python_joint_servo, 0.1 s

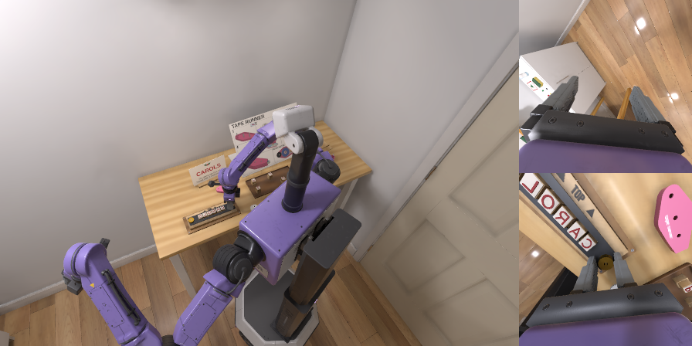R joints 103 21 63 113 -66 -76 -111, 386 -24 49, 0 0 -100, 65 -76 0, 32. L joints 144 111 71 116 -57 -144 166, 359 589 285, 26 31 -91, -88 -32 -36, 94. Torso joints 752. Base. Camera -181 445 1142, 42 -50 -76, -73 -68 4
right.servo_j([1.802, 0.374, 1.095, 1.974, -1.144, -1.330, -1.941])
right.gripper.move(0.032)
left.servo_j([2.511, 1.940, 1.235, 2.017, -0.991, -2.522, 2.897])
left.gripper.move(0.094)
torso.move(0.752)
base.move(0.000, 0.000, 0.000)

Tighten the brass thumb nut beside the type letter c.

right.servo_j([1.802, 0.372, 1.096, 1.970, -1.140, -1.332, -1.946])
